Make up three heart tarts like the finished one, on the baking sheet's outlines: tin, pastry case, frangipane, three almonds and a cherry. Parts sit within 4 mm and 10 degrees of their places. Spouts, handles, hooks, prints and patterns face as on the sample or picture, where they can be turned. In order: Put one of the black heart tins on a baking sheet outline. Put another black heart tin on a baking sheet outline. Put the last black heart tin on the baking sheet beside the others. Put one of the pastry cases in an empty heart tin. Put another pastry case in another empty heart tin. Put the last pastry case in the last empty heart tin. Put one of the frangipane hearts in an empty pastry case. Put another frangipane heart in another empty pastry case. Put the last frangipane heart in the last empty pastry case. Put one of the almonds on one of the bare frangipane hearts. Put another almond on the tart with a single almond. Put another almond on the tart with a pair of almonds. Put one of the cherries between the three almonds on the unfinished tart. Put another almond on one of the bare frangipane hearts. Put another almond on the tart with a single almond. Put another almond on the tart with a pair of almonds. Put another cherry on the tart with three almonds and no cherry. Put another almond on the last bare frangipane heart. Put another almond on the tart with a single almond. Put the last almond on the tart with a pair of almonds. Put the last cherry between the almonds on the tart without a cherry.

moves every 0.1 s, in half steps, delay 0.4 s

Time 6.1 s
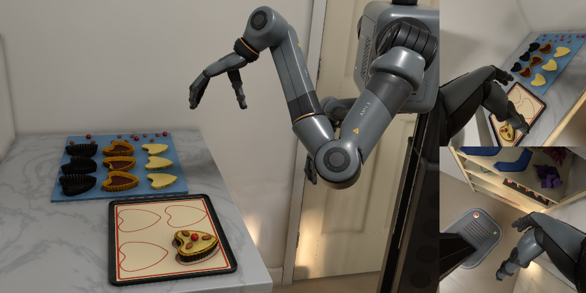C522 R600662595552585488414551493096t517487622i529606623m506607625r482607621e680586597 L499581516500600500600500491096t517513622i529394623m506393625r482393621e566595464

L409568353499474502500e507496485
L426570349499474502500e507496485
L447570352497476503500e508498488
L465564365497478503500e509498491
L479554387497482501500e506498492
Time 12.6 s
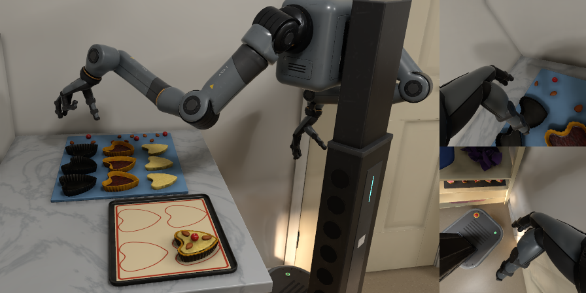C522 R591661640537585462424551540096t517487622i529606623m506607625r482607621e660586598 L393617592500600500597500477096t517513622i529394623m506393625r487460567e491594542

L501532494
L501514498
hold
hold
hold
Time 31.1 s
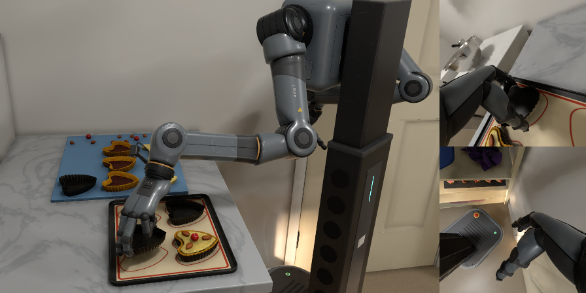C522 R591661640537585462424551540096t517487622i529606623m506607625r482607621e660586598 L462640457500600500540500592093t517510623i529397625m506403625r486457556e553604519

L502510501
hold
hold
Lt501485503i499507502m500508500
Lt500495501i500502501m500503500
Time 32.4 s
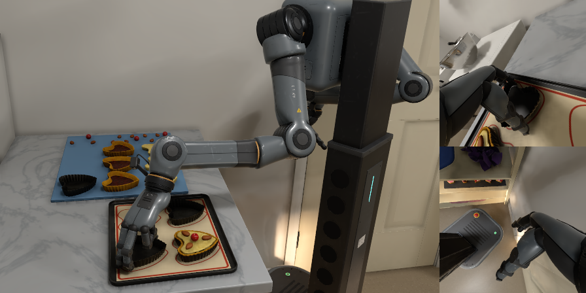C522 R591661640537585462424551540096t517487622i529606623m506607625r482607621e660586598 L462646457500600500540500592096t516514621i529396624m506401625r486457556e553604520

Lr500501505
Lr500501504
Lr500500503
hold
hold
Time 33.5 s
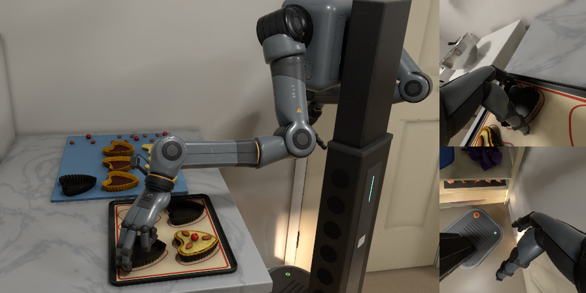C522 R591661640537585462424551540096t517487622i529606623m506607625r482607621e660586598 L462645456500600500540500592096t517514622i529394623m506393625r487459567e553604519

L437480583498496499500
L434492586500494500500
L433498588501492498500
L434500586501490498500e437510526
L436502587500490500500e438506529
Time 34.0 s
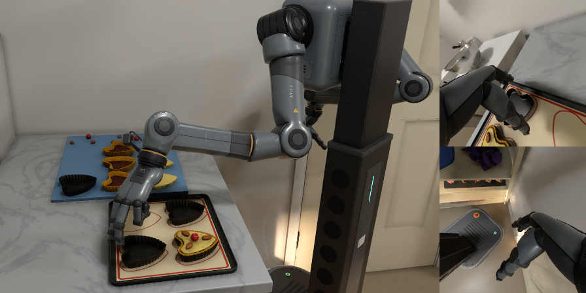C522 R591661640537585462424551540096t517487622i529606623m506607625r482607621e659586598 L454633467499600500538500592096t517513622i529394623m506393625r487459567e546606520

L436500587500490500500e436504534
L435500589500490500500e433500540
L434500586500490500500e431496541
L436502587500490500500e432494543
L436502587500490500500e433490546
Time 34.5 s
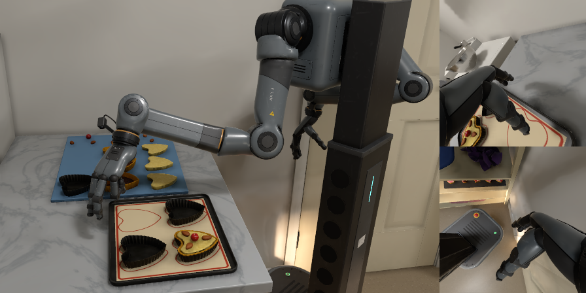C522 R591661640537585462424551540096t517487622i529606623m506607625r482607621e660586598 L436632490500600500530500595096t517513622i529394623m506393625r487459567e529608529

L436502587500490500500e434484549
L437504583502492501500
L445508572502494501500
L457512560500494500500
L471514539
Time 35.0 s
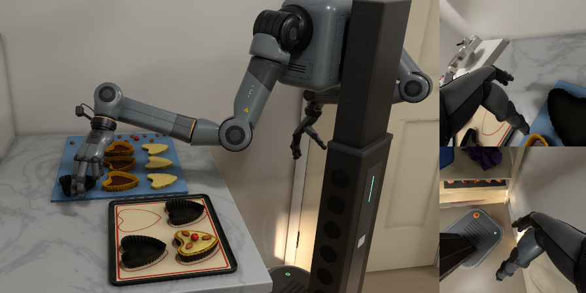C522 R591661640537585462424551540096t517487622i529606623m506607625r482607621e660586598 L419632514500600500520500598096t517513622i529394623m506393625r487459567e510606541

L484514521
hold
hold
L503502499
L502502501
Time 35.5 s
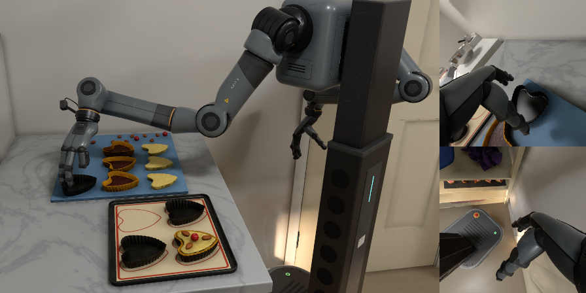C522 R591661640537585461424551540096t517487622i529606623m506607625r482607621e660586598 L407635529500600500515500599096t517513622i529394623m506393625r487459567e500601549

hold
hold
L500508500
L500518500
L501530498
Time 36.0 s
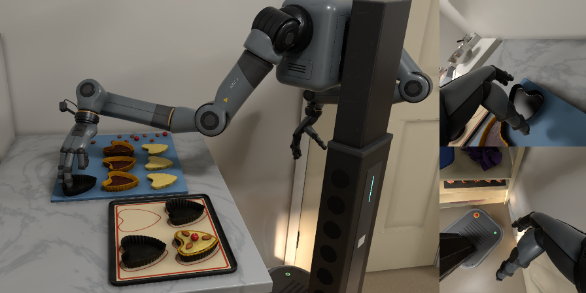C522 R591661640537585462424551540096t517487622i529606623m506607625r482607621e660586598 L406636530500600500515500599096t517513622i529394623m506393625r487459567e500601549

L501536498
L500530500
L500518500
L500508500
hold
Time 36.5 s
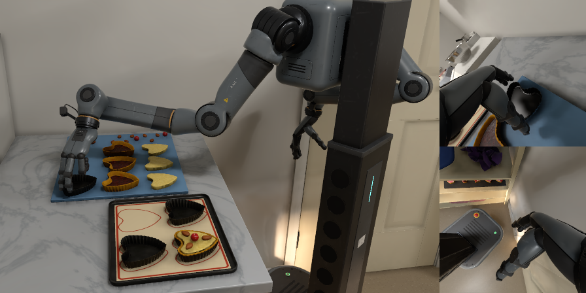C522 R591661640537585462424551540096t517487622i529606623m506607625r482607621e660586598 L406642530500600500516500599096t517513622i529394623m506393625r487459567e501602549

Lt500499500
hold
Lt500497501i500502501m500502500
L502500501500498500500i500501500m500505500
hold
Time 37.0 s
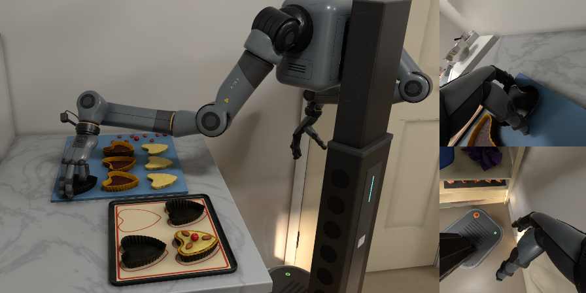C522 R591661640537585462424551540096t517487622i529606623m506607625r482607621e660586598 L406644530500600500516500599096t517514622i529394623m506393625r487459567e501602550

Lm500504500
Li500499500m500504500
Lt500493502i499507502m500502500r500500499
Lt500486503i499511503m500504500r500500497
Lt500481504i499513503m500507501
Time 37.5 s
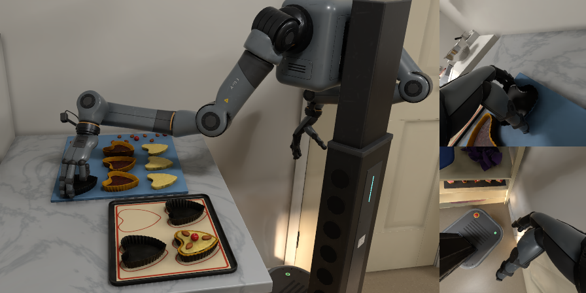C522 R591661640537585462424551540096t517487622i529606623m506607625r482607621e660586598 L406644530500600500515500599096t517512622i529394623m506398625r487459567e501602550

Li499510503r500500497
Lt501480504i499513502m500510500r500500497
Lr500500497
Lr500500497
Li499510501r500500497
L500500500
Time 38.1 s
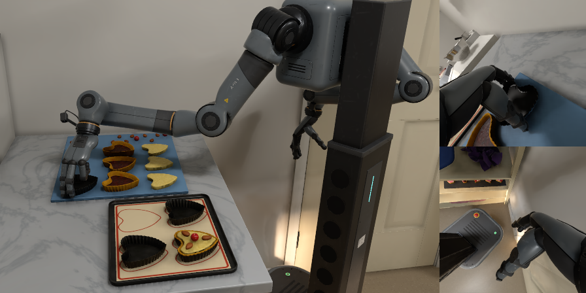C522 R591661640537585462424551540096t517487622i529606623m506607625r482607621e660586598 L406644530500600500515500599094t516509623i529396624m506399625r487459563e501602550

L500490500r500499497
L501476498
L505454494
L517438486500502500500t502480504r500499499
L545444465500506500500
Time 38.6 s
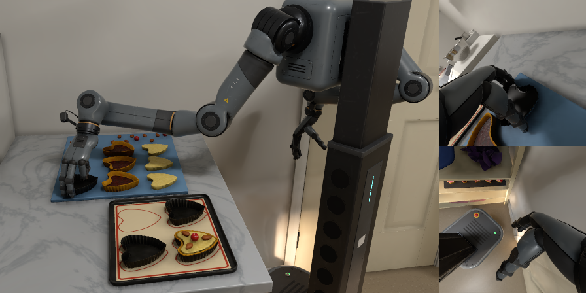C522 R591661640537585462424551540096t517487622i529606623m506607625r482607621e660586598 L407643530500600500515500599093t516509623i529399624m506400625r487459558e501602550

L572462445500508500500e565528455
L586482432500510500500
L590492429500514500500
L589498431500516500500
L589500431500516500500
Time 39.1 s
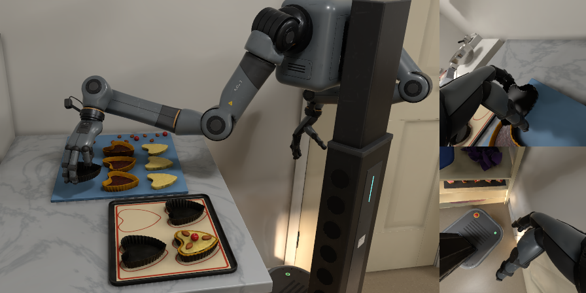C522 R591661640537585461424551540096t517487622i529606623m506607625r482607621e660586598 L413632525500600500517500598093t517509623i529399624m506400625r486458556e504604547

L589506431500516500500e601502454
L586510432499516497500t500481503i500510502e604488431
L576518440499514497500e600474423
L559526452500512500500e585466431
L537528473e558470452
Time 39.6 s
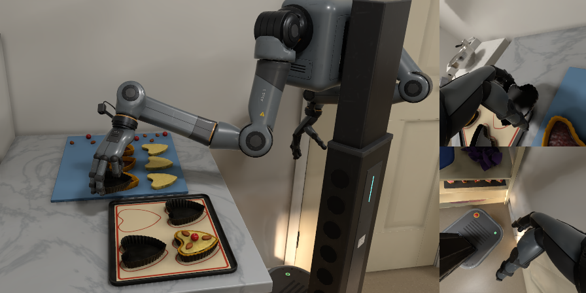C522 R591661640537585461424551540096t517487622i529606623m506607625r482607621e659586598 L440631504499600500532500595093t517509623i529399624m506400625r486458556e535610532

L516524490501504498500e528482473
L503514497e509492489
Le503498497
L500500500
hold
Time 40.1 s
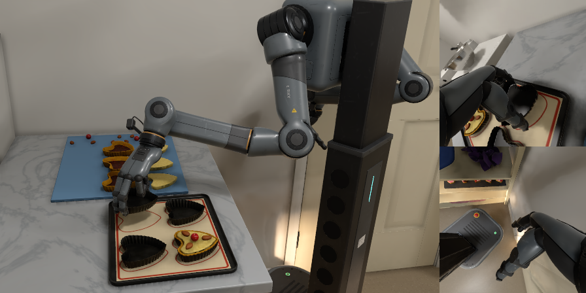C522 R591661640537585462424551540096t517487622i529606623m506607625r482607621e659586598 L453637494500600500541500591092t517508623i529399624m506400625r486458556e554603517

hold
L500506500e503498493
L500514500e507492485
L500522500e507488481
L500528500e508492488
L503530499e505498498
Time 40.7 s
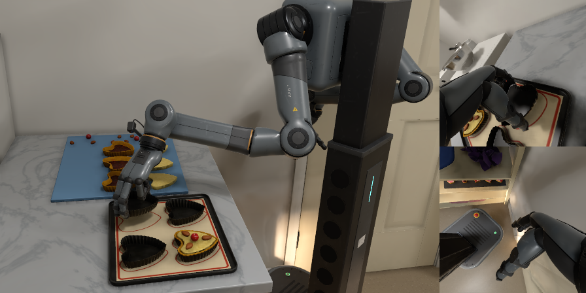C522 R591661640537585462424551540096t517487622i529606623m506607625r482607621e659586598 L453638494500600500541500591092t517508623i529399624m506400625r486458556e554603517

L502522501e505502503
L499514502
L500510500
L500504500501500503500
hold
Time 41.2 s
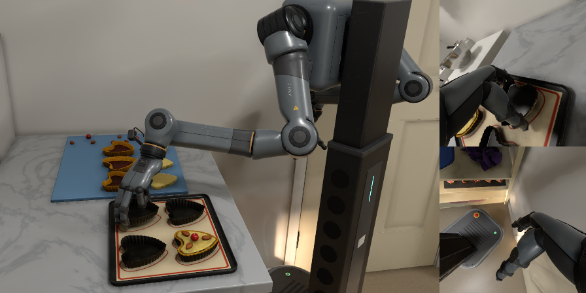C522 R591661640537585462424551540096t517487622i529606623m506607625r482607621e659586598 L453644493500600500541500591092t517508623i529399624m506400625r486458556e555601514

L500500500500500500500
hold
Lt500487503i500507502m499508501
Lt500496501i500502501m500503500
Lt501500500i500499500m500499500
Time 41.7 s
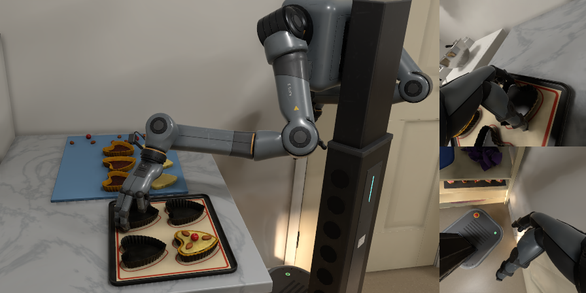C522 R591661640537585462424551540096t517487622i529606623m506607625r482607621e660586598 L453646494500600500541500591092t517508623i529399624m506400624r486458556e555601515

Lt501500500i500499500m500498500
Lt500501500i500499500m500498500
Lt500501500i500498500m500498500
Lt500503499i501495499m500495500r500501502
Lm500495500r500501505
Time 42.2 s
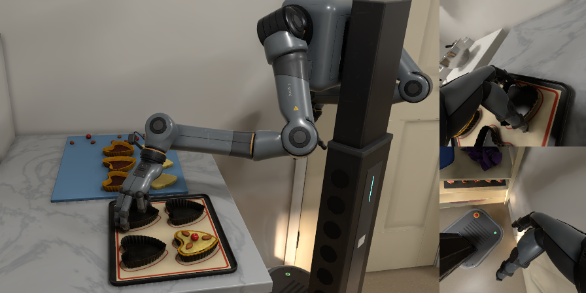C522 R591661640537585462424551540096t517487622i529606623m506607625r482607621e660586598 L453646494500600500541500591095t517510623i529398624m506399624r486458556e555601515

Li500499500m500497500r500501505
Lt499500500r500501506
Lt500499500i500502501r500501505
Lr500501504
hold
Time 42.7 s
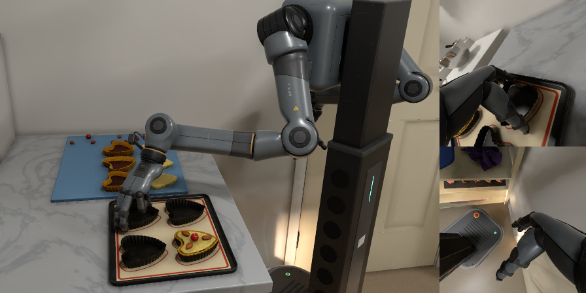C522 R591661640537585462424551540096t517487622i529606623m506607625r482607621e660586598 L453646494500600500541500591096t517514622i529392623m506393625r487459560e555601515

Lr500500501
Lr500500501
hold
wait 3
L500490500t500498501i500502501m500502500
L501476503t500500501i500501500m500501500
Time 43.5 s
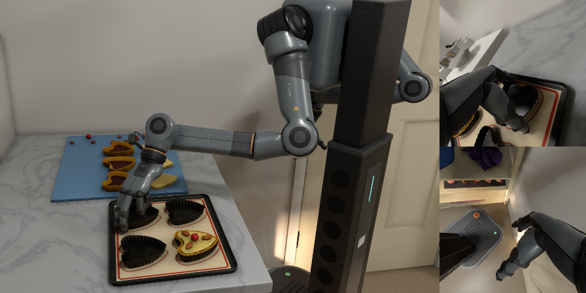C522 R591661640537585462424551540096t517487622i529606623m506607625r482607621e660586598 L453646494500600500541500591096t517513622i529393623m506393625r487460567e555601515

L497454507
L492440516500502500500
L478444547500508500500
L464458578500512500500e459508503
L456476596500518500500e451510506
L454490600500522500500e450510512
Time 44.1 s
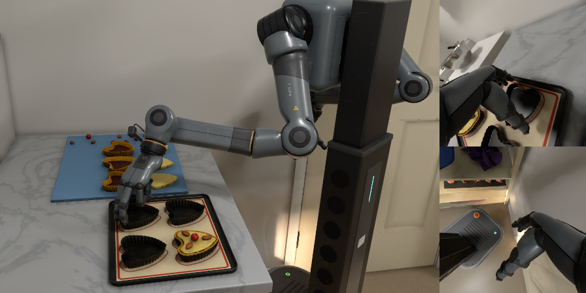C522 R591661640537585462424551540096t517487622i529606623m506607625r482607621e660586598 L453639495500600500541500591096t517513622i529395623m506394625r487460567e555601514

L454502600501524498500e450512519
L457506599500524500500e451510519
L462510586500522500500e459508518
L468514569500518500500e468506516
L480518544502514501500
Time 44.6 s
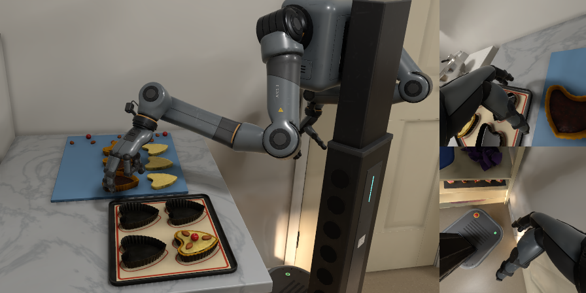C522 R591661640537585462424551540096t517487622i529606623m506607625r482607621e660586598 L443631517500600500555500584096t517512622i529394623m506394625r487460567e544603516

L489518524502510501500
hold
L499502502
hold
hold
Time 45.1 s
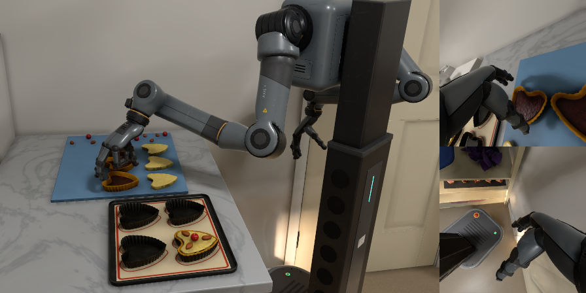C522 R591661640537585461424551540096t517487622i529606623m506607625r482607621e660586598 L434635535500600500568500573096t517512622i529394623m506394625r487460567e535605520

hold
L500508500
L503518499500498500500
L503526499
L500532500
L500528500
L502518501
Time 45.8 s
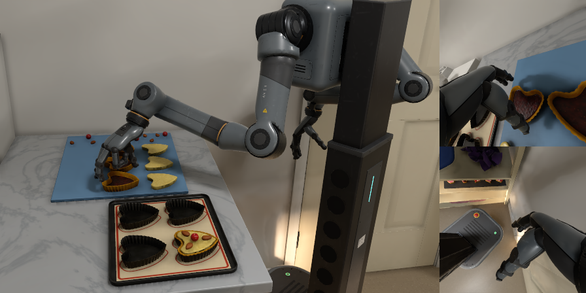C522 R591661640537585462424551540096t517487622i529606623m506607625r482607621e660586598 L434636536500600500569500573096t517512622i529394623m506394625r487460567e535605520

hold
L500502500
hold
hold
Lt500495501i499507501m500503500
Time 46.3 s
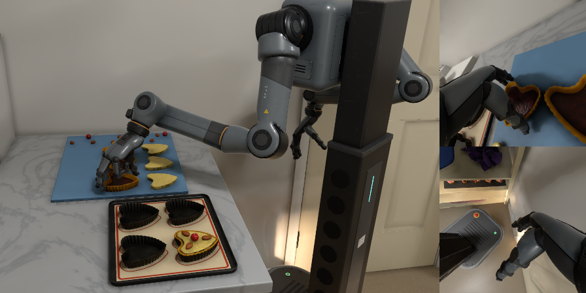C522 R591661640537585462424551540096t517487622i529606623m506607625r482607621e660586598 L434643536500600500568500573096t517512622i529394623m506394625r487460567e536606521

Lt500493502i499510502m500505500
Lt500493501m500505500
Lt500498501i500502500m500505500
Lt500501500m500505500
Lm500505500
Lm500505500
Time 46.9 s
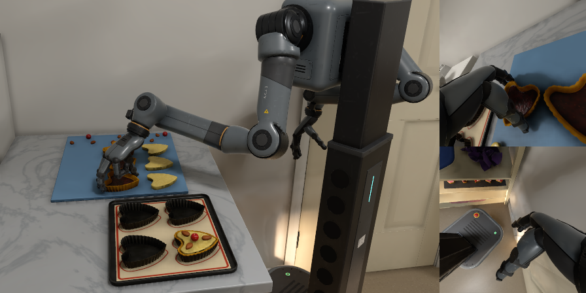C522 R591661640537585462424551540096t517487622i529606623m506607625r482607621e660586598 L434643536500600500568500573094t517509623i528400624m506397625r487460567e536606521

Lt500497501i500503501m500501500
Lt500492502i500505501m500501500r500500498
Li500504501r500500497
Li500504500m500502500
Lm500503500r500500497
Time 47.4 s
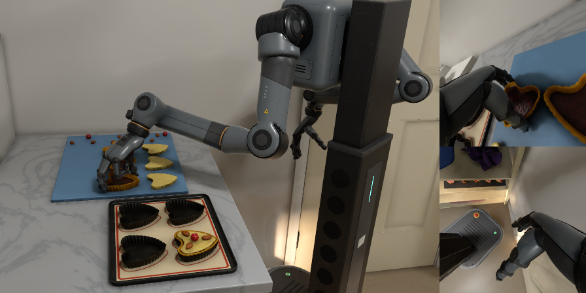C522 R591661640537585462424551540096t517487622i529606623m506607625r482607621e660586598 L434643536500600500568500573090t517510623i528402624m506404624r487460567e536606521

Lr500500497
hold
hold
L500488500r500499498
L501474498
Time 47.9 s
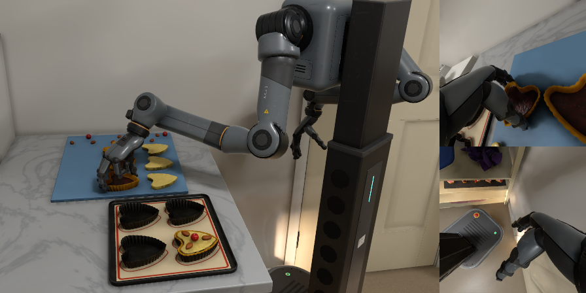C522 R591661640537585462424551540096t517487622i529606623m506607625r482607621e660586598 L434643536500600500568500573086t516507624i528404624m506404624r487460562e536606521

L502454492
L507440479t501494501i500505501m500502500r500499500e498492481
L520446447500498500500e516486470
L530464417500496500500e536482464
L536480398500494500500e550480464
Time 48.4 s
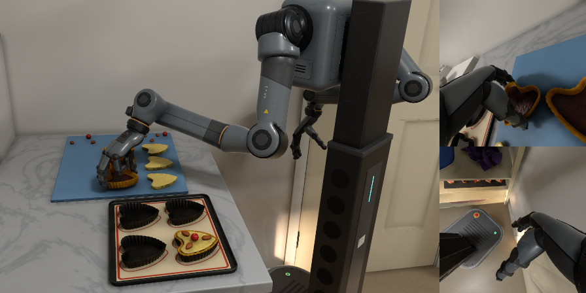C522 R591661640537585462424551540096t517487622i529606623m506607625r482607621e660586598 L434640535500600500568500573085t517507624i528404624m506405624r487459560e536606521

L538492394500492500500e552480469
L538498394500490500500e551480475
L536498393500488500500e548480478
L536498393498488499500e542480480
L538500394498486499500e539480483
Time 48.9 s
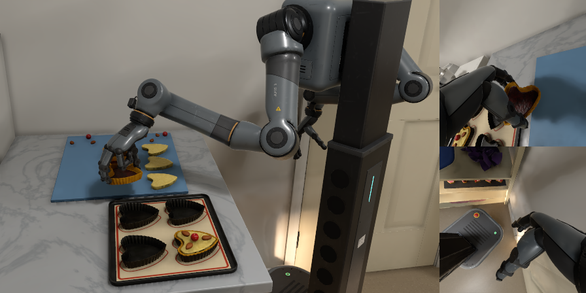C522 R591661640537585462424551540096t517487622i529606623m506607625r482607621e660586598 L441629516500600500566500575084t517506624i528405625m506405624r487458560e542602514

L540500395500486500500e536480484
L538500394499488502500t499496501m500502500e532480484
L537502396497490501500e526480486
L536506398498488499500e520482485
L532512411500490500500
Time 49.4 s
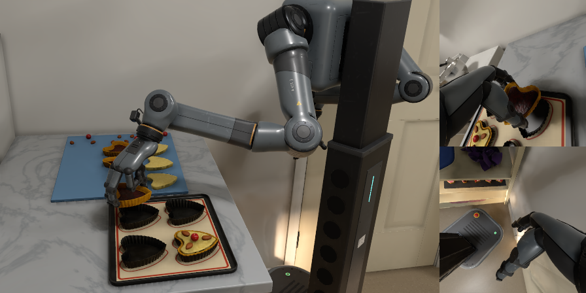C522 R591661640537585461424551540096t517487622i529606623m506607625r482607621e659586598 L451630488500600500557500582083t517505624i528405625m506406624r487458560e555597508

L525518426500492500500
L516520455
L508518477497498501500
L503512493
hold
